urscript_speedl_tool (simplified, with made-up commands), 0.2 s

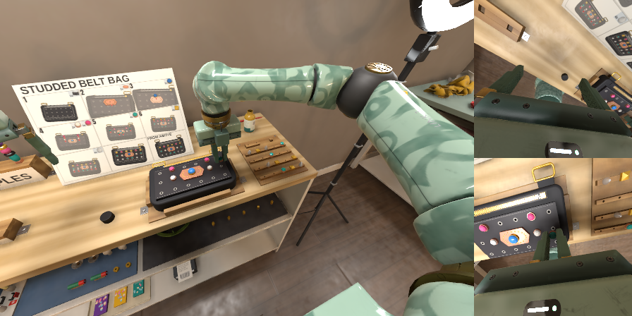R -49 345 360, 0 100 0, 93 0 36, 14. L -455 262 227, 0 100 0, 74 0 67, 110. Base. Camera 1282, 0 70 72, 100 0 0

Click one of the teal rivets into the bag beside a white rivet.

right: speedl(in_tool([-0.003, 0.003, 0.048, 0.00, 0.00, 0.00]), a=5)
right: rq_move(238)
left: speedl(in_tool([0.000, 0.000, 0.000, 0.00, 0.00, 0.00]), a=5)
left: rq_move(0)
set_base([0.000, 0.000, 0.00])
